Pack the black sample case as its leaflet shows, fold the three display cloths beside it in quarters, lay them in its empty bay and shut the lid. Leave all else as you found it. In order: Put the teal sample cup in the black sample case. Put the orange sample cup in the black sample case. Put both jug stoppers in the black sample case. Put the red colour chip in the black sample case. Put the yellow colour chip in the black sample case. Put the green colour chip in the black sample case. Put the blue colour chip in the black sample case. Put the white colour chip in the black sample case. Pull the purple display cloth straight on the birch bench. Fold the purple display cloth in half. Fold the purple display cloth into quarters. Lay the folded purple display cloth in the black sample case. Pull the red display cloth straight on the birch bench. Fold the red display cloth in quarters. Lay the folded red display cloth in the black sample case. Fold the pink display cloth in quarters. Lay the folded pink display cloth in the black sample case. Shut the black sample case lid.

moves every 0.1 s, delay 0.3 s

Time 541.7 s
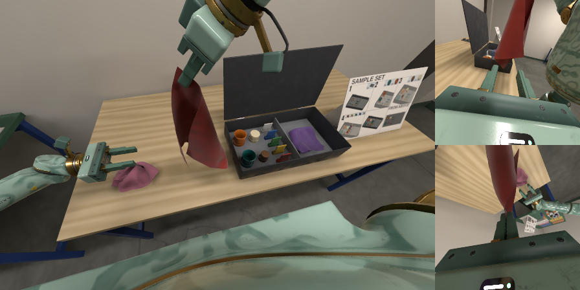C555 R485541315443580518470500405002e588492303 L438597307598503521521500402040e370564232 E486555

hold
hold
hold
hold
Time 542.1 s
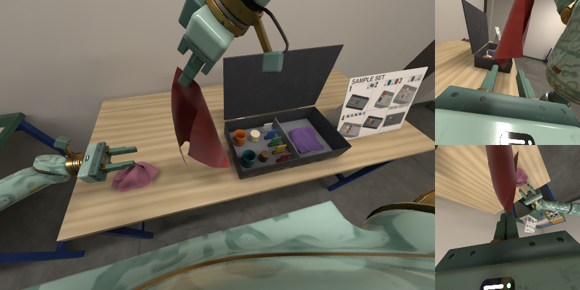C555 R485541315443580518470500405002e588492303 L438597307598503521521500402040e370564232 E486555

hold
hold
hold
hold
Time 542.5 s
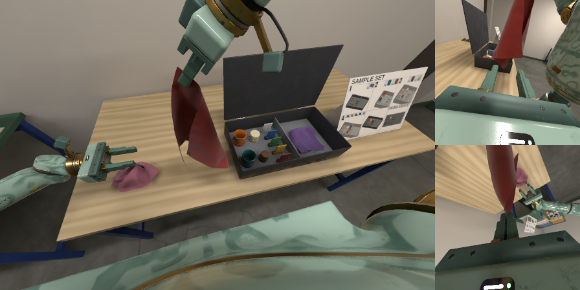C555 R485541315443580518470500405002e588492303 L438597307598503521521500402040e370564232 E486555

hold
hold
hold
hold
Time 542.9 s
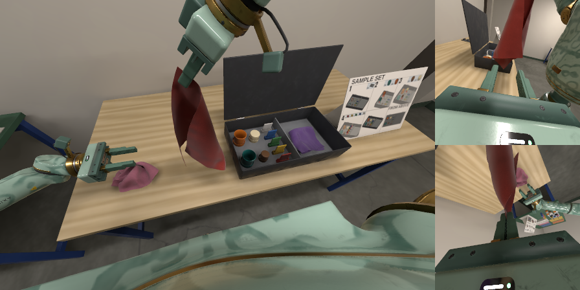C555 R485541315443580518470500405002e588492303 L438597307598503521521500402040e370564232 E486555

hold
hold
hold
hold
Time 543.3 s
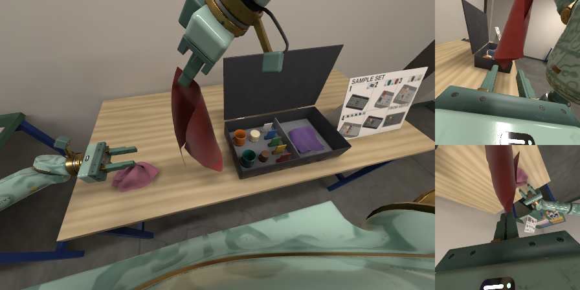C555 R485541315443580518470500405002e588492303 L438597307598503521521500402040e370564232 E486555

hold
R500499500501501500500
R500499500501503500500 L501499500500500501500
R500500499500504500500
R500500499500504500500e497493496 L501498500500500501500
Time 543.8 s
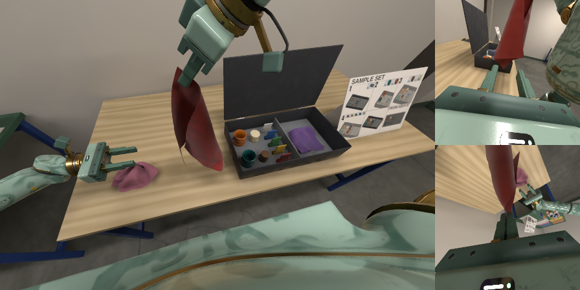C555 R485541315443580518469500405002e588492303 L438597307598503521521500402040e370564232 E486555

R500500499500505500500 L501498501499500501500
R500499499500507500500 L501498501499500502500
R500500499500508500500 L501498501500500502500
R500499499500509500500 L501497501500500502500
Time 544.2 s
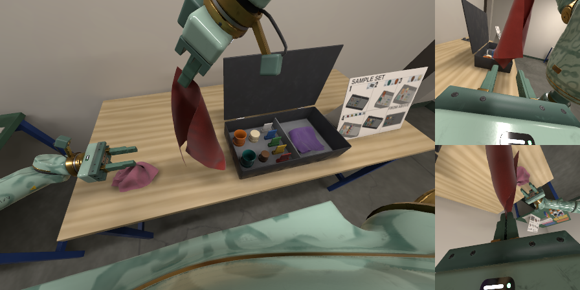C555 R485541315444580522464500407002e587489301 L438597308598504521521500402040e370563232 E486555

R500499499500510500500 L501497501499500502500
R500500499500511499500 L502497501499500503500
R500500499500512500500 L502497501500499503500
R501499499500512500500 L502497501500500503500
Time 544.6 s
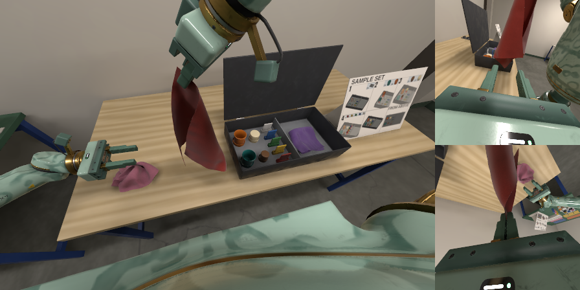C555 R485541315447580529452500412002e585486299 L439596308598507521521500402040e369562233 E486555

R501499498500512500500 L502497502499500503500
R500499498500512500500 L502497502
R500499499500512500500 L502497501500500502500
R500500499500512499500 L502497501500500503500
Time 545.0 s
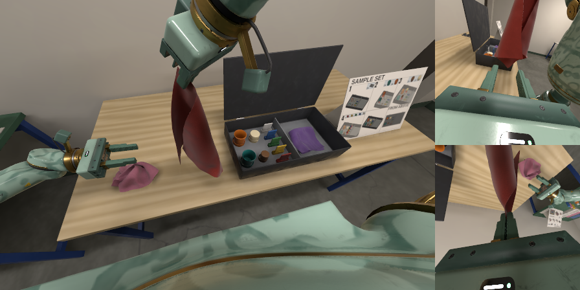C555 R485541315453580537438500422002e580481296 L439595309597512521521500402040e369561233 E486555

R501500499500512499500e486488490 L502497502499500503500
R501499499500512500500 L502497502499500503500
R501499498500512500500 L502497501500500503500
R501499498500512500500 L502498501500500503500
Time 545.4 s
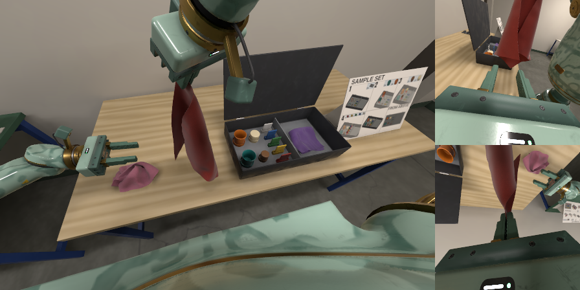C555 R485541314461581545425500434002e575477293 L440594310597516521521500402040e368559233 E486555

R500499498500512500500e486496497 L503498501499500503500
R500500499500512500500e487500502 L503498501499500503500
R500500499500512500500 L503498502500500503500
R501500499500512500500 L504498502500500503500e499494503
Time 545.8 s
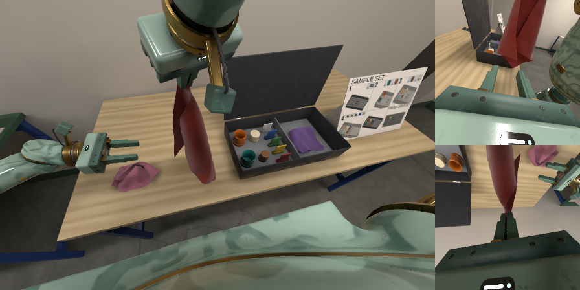C555 R485541314470581551414500449002e569474290 L441593311596520520521500402040e368558234 E486555

R501499498500512500500 L504498501499500503500
R500499498500512500500 L504498501499500503500
R500500499500512500500 L504499501499500503500
R501500499500512500500 L504499502499500504500
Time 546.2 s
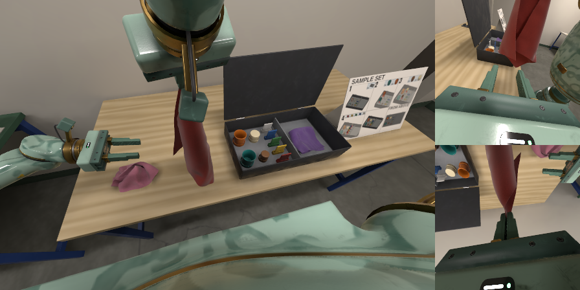C555 R485541313480581555406500465002e563472289 L443592311595524520521500402040e368556235 E486555

R501499499500512500500 L505499502500500504500
R501499498500512500500e487501500 L505499501500500503500
R500500498500512500500e487504505 L505498501499500503500
R500500499499512500500 L505499501499500503500
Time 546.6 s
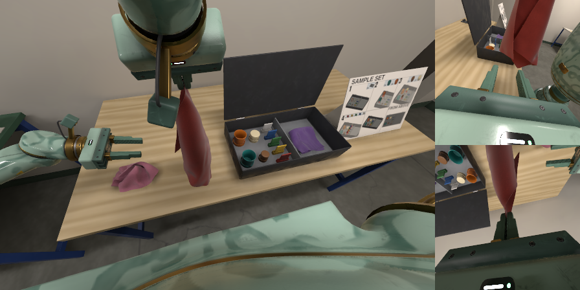C555 R485541313490581558401500483002e557470286 L444592312593530520521500402040e368555236 E486555

R500500499499512500500 L505499501499500503500
R501499498500511500500 L504499501500500503500
R501500498500511500500 L504499501500500503500
R500500499500510500500 L504499501499500503500
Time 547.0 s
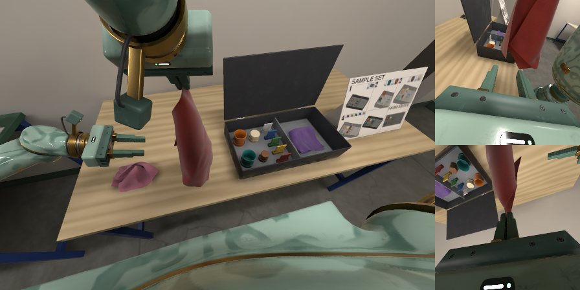C555 R485541312500582558400500501002e552471287 L447592313592534519521500402040e368554238 E486555

R500500499500508500500 L504499502499500503500
R501499498500507500500 L503499501
R501499498500506500500 L503499500500500502500
R500499499500505500500 L502499500
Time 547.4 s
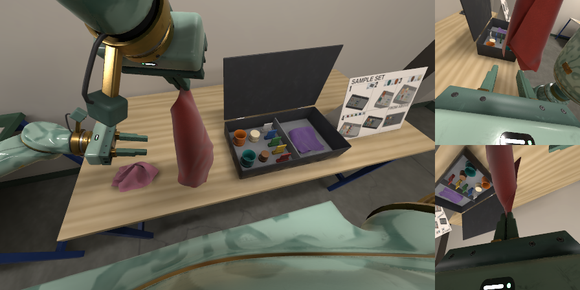C555 R485541312509582557401500517002e547471285 L448591313590538519521500402040e368552239 E486555

R500500499500504500500 L502499500500500501500
R500500499500503500500
R501500500500502500500
hold
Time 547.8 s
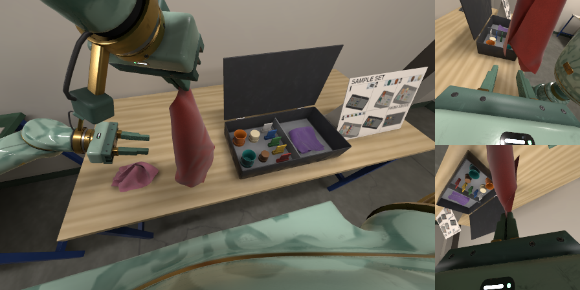C555 R485541312514582556403500525002e545471285 L449591314590540519521500402040e368552240 E486555

hold
hold
hold
R500499499
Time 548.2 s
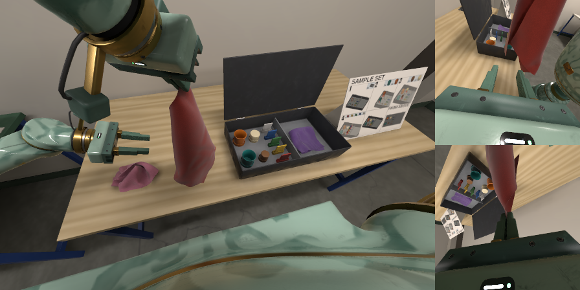C555 R486541312516582555404500527002e544471284 L449591314589540519521500402040e368552240 E486555

hold
hold
hold
hold
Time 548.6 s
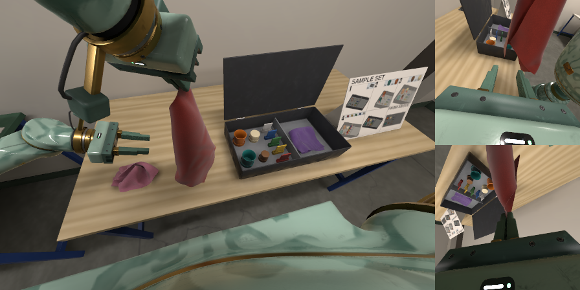C555 R485541311516582555404500527002e544471284 L449591314589540519521500402040e368552240 E486555

hold
hold
hold
hold
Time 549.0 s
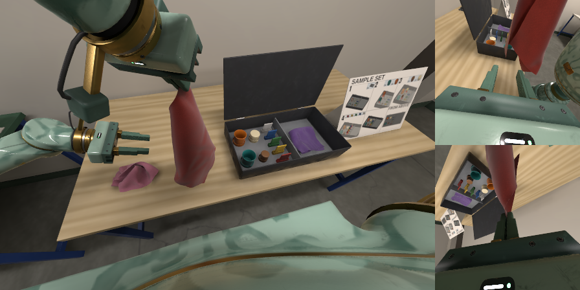C555 R485541311516582555404500527002e544471284 L449591314589540519521500402040e368552240 E486555

hold
hold
hold
L502500501500500501492
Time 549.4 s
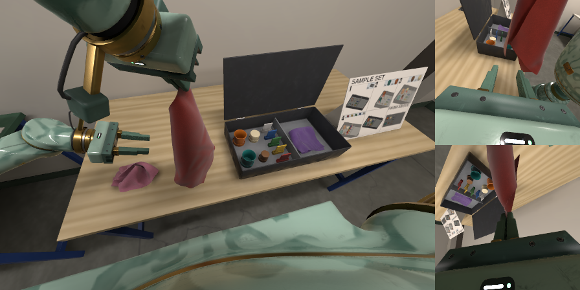C555 R485541311516582555404500527002e544471284 L449591314589540519521500402040e368552240 E486555

L504501502
L507502502
L509503503
L511504504
L513505504
L514505504500499501500
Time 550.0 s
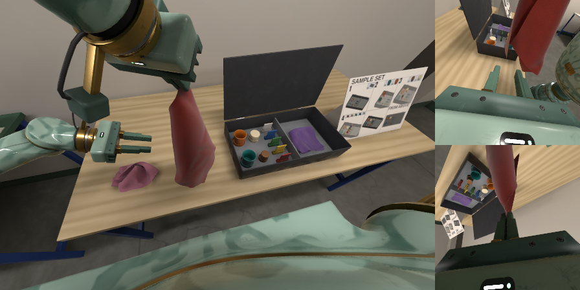C555 R485541311516582555404500527002e544471284 L452592315589541519521500402032e369553242 E486555

L514505505
L514504505
L513505505
L512504504500500501500
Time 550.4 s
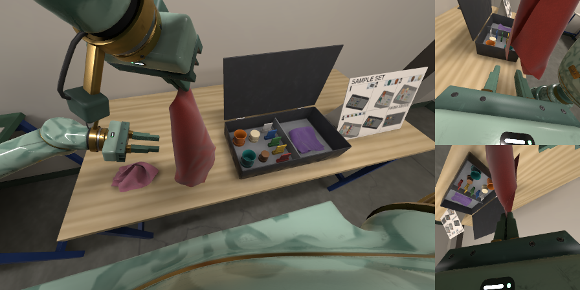C555 R485541311516582555404500527002e544471284 L457594317589542519521500402032e371554246 E486555

L511503503
L508502502
L504502501
hold
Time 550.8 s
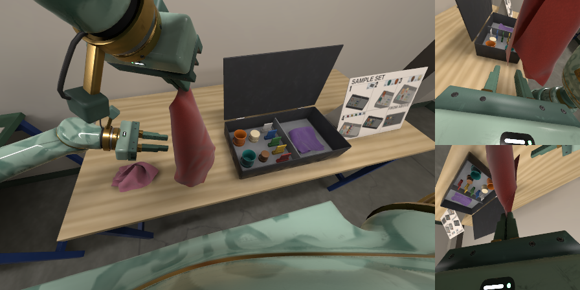C555 R485541311516582555404500527002e544471284 L463596319588543519521500402032e374556251 E486555

L501500500
hold
hold
hold
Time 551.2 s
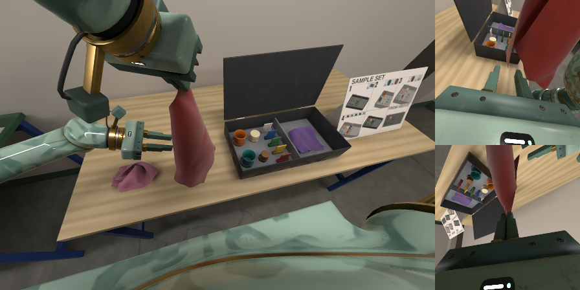C555 R485541311516582555404500527002e544471284 L464597319588543519521500402032e374556252 E486555

L501499500
L503500500500500499500
L506501501500500498500
L508501501500500497500
L510500502501500496500
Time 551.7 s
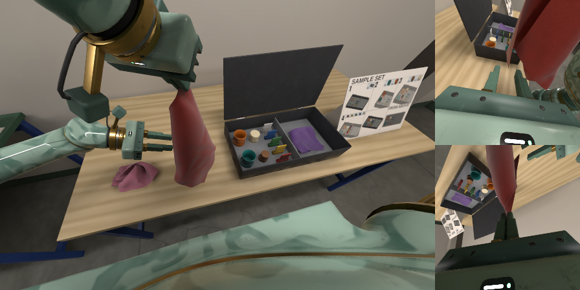C555 R485541311516582555404500527002e544471284 L465597319588542519521500402032e374556252 E486555

L511500503501500496500
L511501503501500496500e505506506
L512501503501500496500
L512501502501500496500
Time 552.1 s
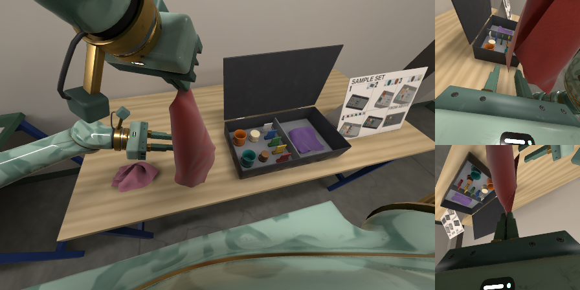C555 R485541311516582555404500527002e544471284 L468597320590538519521500402032e376560253 E486555

L512501502501500496500
L511501502501500496500
L509501502501500497500
L506500501500500498500
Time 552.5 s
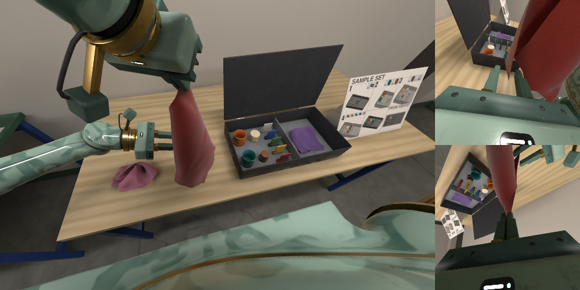C555 R485541311516582555404500527002e544471284 L473598321593532520521500402032e379563256 E486555

L504500500500500498500
L502500500
hold
hold
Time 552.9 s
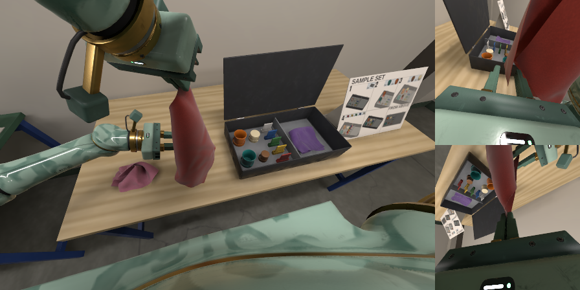C555 R485541311516582555404500527002e544471284 L477598322594528520521499402032e380566256 E486555

hold
hold
L500500499500500500468
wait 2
L500499500
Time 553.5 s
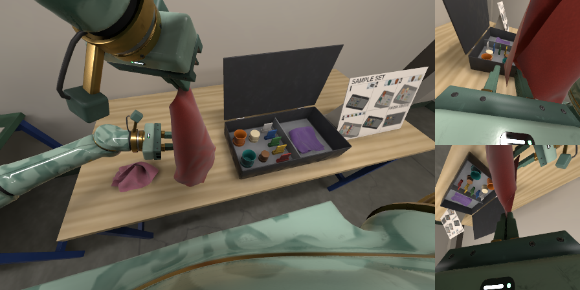C555 R485541311516582555404500527002e544471284 L477598322594527520521499402032e381566256 E486555

hold
hold
hold
hold
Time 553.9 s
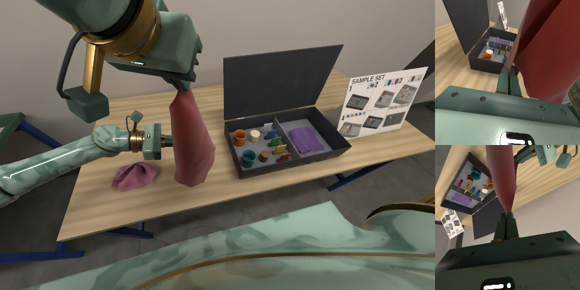C555 R485541311516582555404500527002e544471284 L477598322594527520521499402002e381566256 E486555

hold
hold
hold
hold
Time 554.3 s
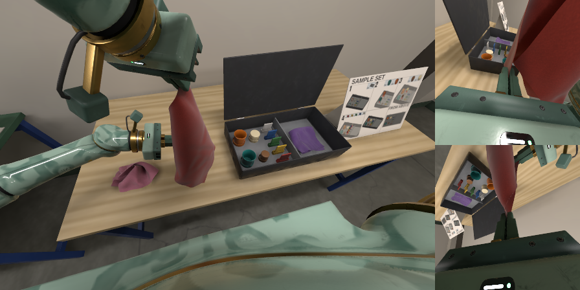C555 R485541311516582555404500527002e544471284 L477598322594527520521499402002e381566256 E486555

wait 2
R501500500 L499498499500500501500
R502501500500499500500 L496496499500500503500
R504501501499498500500 L492493499499500505500
R506501501499497500500 L489490498498500506500
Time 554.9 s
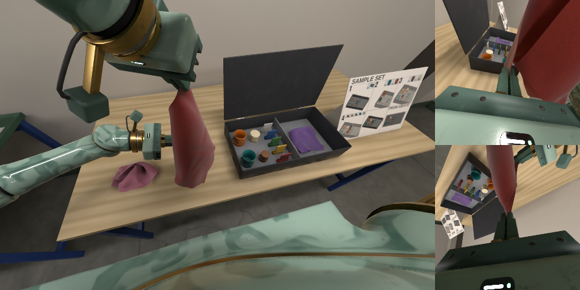C555 R486541311516582555404500527002e544471284 L477598322594528520521499402002e380566256 E486555

R508503502499495500500 L485486497498501508500
R509503502499494501500 L481483496498501511500
R510503503498494500500 L478480496498501513500
R511504503498493500500 L476479495498501513500
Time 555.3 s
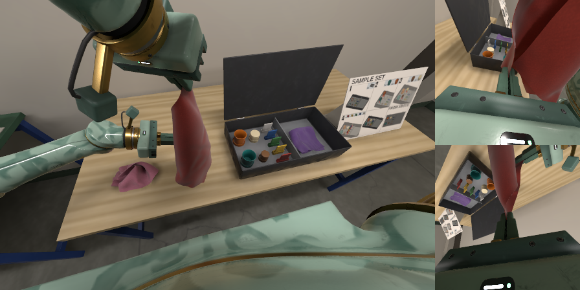C555 R487542312513582555403500523002e548471286 L473595322592535519521499402002e377558256 E486555

R511504504498493500500 L476478495497502514500
R510504503498493500500 L478478496497503514500
R510505503498493500500 L481479497498504514500
R509506503498493500500 L484480497499505514500
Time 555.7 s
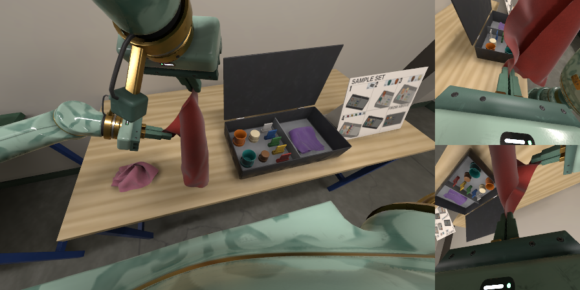C555 R492543313507584554401500513002e556472289 L463587320584552517520501402002e373543254 E486555

R508507503498493500500 L488480498499507515500
R507507503497493500500 L491481498499508515500e508471510
R507507503497494500500 L493481499500509515500e510470512
R506508503498494500500 L494481499500509515500
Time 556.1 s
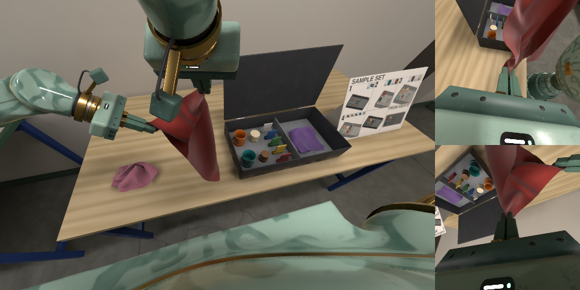C555 R496546315502585552400500503002e563474292 L455578319572568511514502401002e373532254 E486555

R506508503498494500500 L494481499500510515500
R506508502497494500500 L494481499500510515500
R506508503497494500500 L494481500500509515500
R506508503498494500500 L495481500500509515500
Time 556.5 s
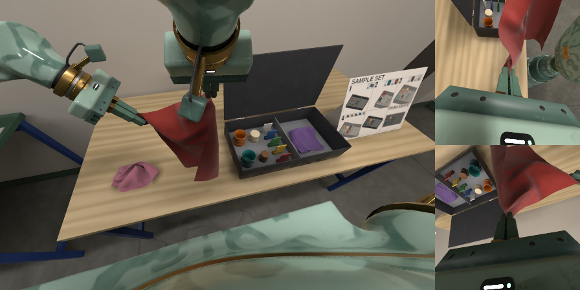C555 R498550317497587549400500493002e568477295 L451570318556583503501503400002e378520259 E486555

R505508502498494499500 L495482500501510514500
R504507502498495499500 L496484500502511514500
R503508502497496500500 L497486501503511513500
R502508502497497500500 L499488502505512511500
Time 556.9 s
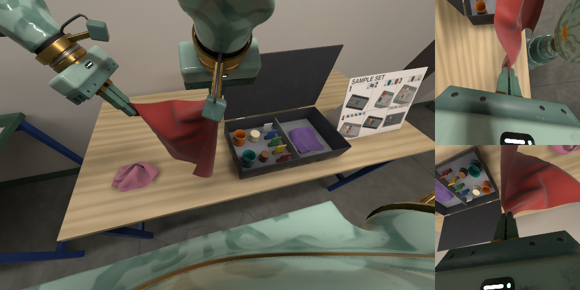C555 R501553318493589545401500484002e573480298 L449562318537593497486502401002e385509263 E486555

R501508501498497500500 L501490502506512510500
R500507500498498499500 L501491502506512510500
R500507500498498499500 L502492502506513510500
R500508501 L502492502507514509500
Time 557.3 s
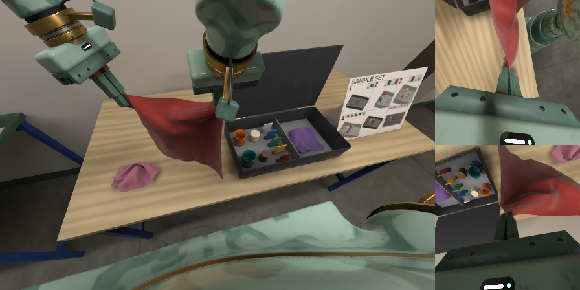C555 R502557319491591541402500479002e574483300 L448556319519598498468504405002e391502265 E486555

R500508501498499500500 L503493503507513509500
R500508501498498500500 L503492503507513509500
R500507501498498499500 L503492503507513509500
R500507501498499499500 L503492503507513509500
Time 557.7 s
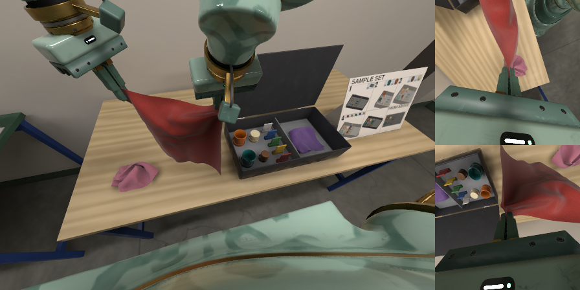C555 R502560320491592539403500476002e574485302 L449553320505600505450507414002e396496265 E486555

R500508501498499500500 L503492503507513509500
R500508501498498500500 L503492503507513509500
R500508501498498499500 L503491503507513509500
R500508500498499499500 L503491503507513509500
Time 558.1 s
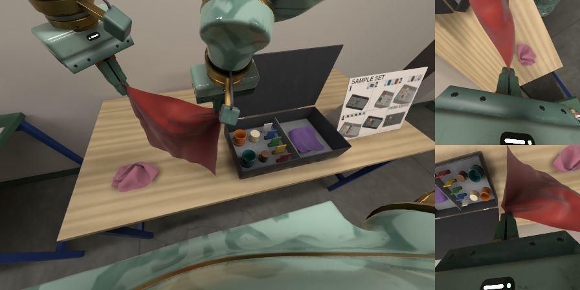C555 R502564320491593535403500474002e574487304 L450550322493599516433507426002e400491265 E486555

R499508500498499500500 L503492503507513508500
R499507501498499500500 L504493503507513508500
R499507501498499499500 L504494503508514507500
R498508500498499499500 L503494503508514505500
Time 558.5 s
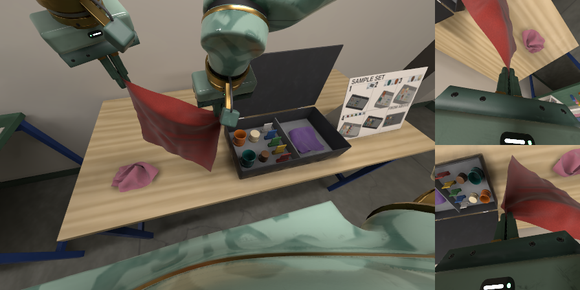C555 R501567321491594532404500472002e573489306 L451546323485595528419505441002e402488263 E486555

R497508500498499500500 L503495503509513504500
R497508500498499500500 L503496503510513503500
R497508499498500499500 L504497503510514502500
R496508499498500499500 L504498503510514501500
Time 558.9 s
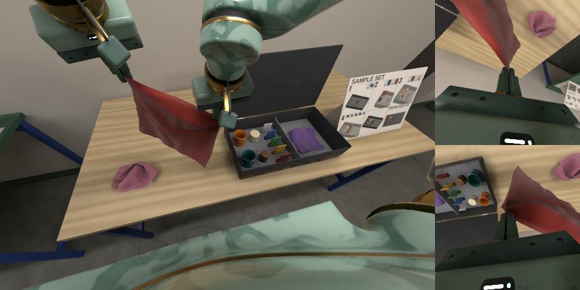C555 R501571321491595529404500471002e572491308 L453544325483589542409502459002e402486261 E486555

R496508499 L503499502510514501500
R496508499498500500500 L503498502510514501500
R496508499498500499500 L504497502510514501500e486506490
R496508500498500499500 L504498501510514501500
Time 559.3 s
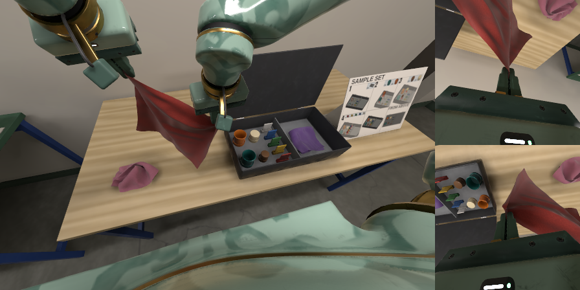C555 R499575321492596526404500470002e569493310 L454543326491581558402504479002e396488258 E486555

R496508500498500499500 L503498501510514501500
R496508499 L504497501510514501500
R497508499499500499500 L504497501510513501500
R498507499498500499500 L503498501509512501500
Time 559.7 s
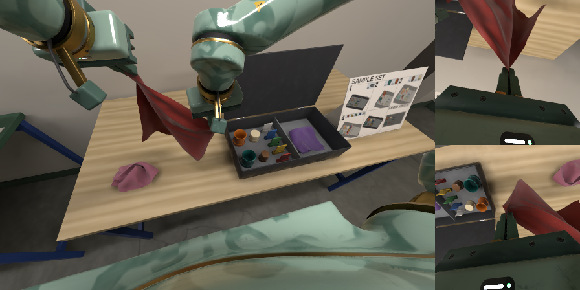C555 R497578321493597523404500471002e567495312 L456542327503571570400504501002e390491254 E486555

R498506500 L502498501507510500500
R498505500499500500500 L502498501505508500500
L501498500504505500500
R501502499 L501497500503503500500
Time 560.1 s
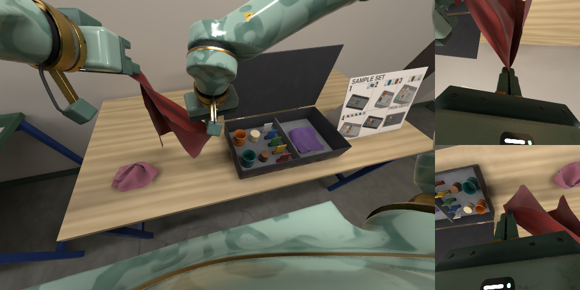C555 R496581321493598521404500471002e564497313 L458541328516561577402501520002e385497252 E486555

R501502499 L500498500
hold
hold
hold
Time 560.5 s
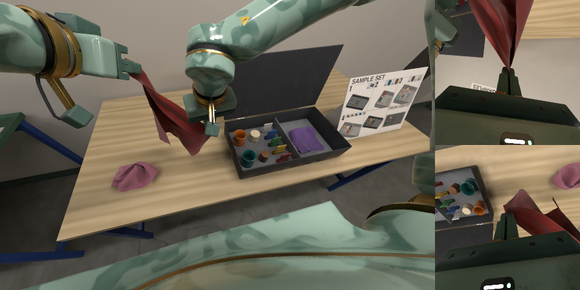C555 R495582321493598521404499471002e564498313 L458541328522557579404500527002e383499251 E486555

hold
hold
hold
hold
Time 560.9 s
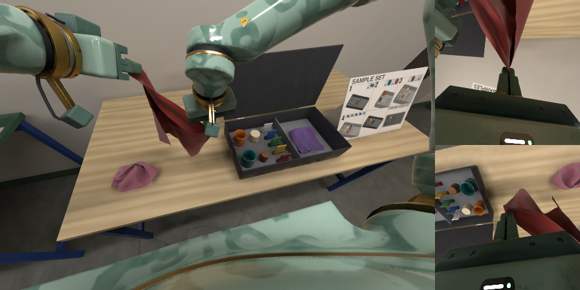C555 R495582321493598520404499471002e564498313 L458541328522557579404500527002e383499251 E486555

hold
hold
hold
hold
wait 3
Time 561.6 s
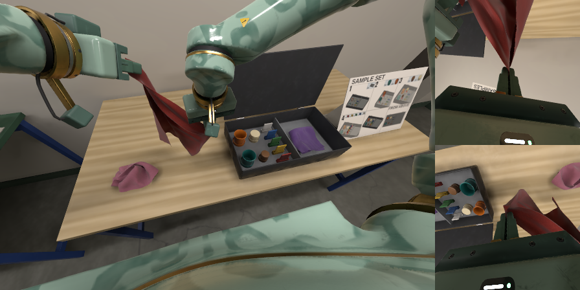C555 R495582321493598520404499471002e564498313 L458541328522557579404500527002e383499251 E486555

hold
hold
hold
hold
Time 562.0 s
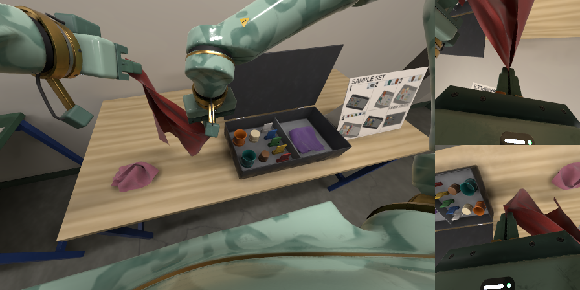C555 R495582321493598520404499471002e564498313 L458541328522557579404500527002e383499251 E486555

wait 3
R500500500500500500500
hold
R501500499
hold
R501500499500500499533
hold
R501500500499500499500
R501499500499500499500
R500498500499501499500
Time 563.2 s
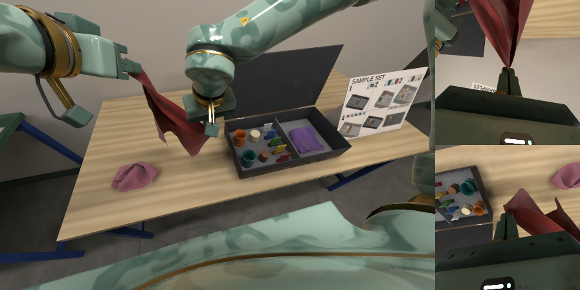C555 R495582321493598520404499471022e564498313 L458541328522557579404500527002e383499251 E486555

R501495500499503499500
R502492500497505499500
R505489500494509499500
R507487501493512499500
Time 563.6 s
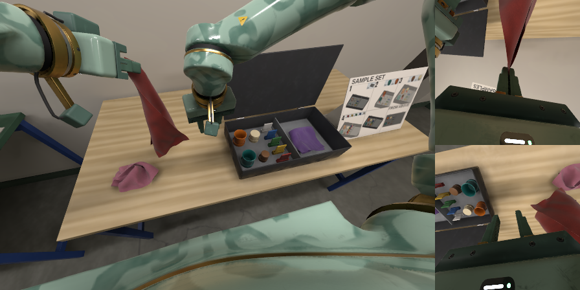C555 R495582321495598519404500472035e563498313 L458541328522557579404500527002e383498251 E486555

R508487501492514499500
R508489501491515499500
R506494501490515500500
R505499501490514502500
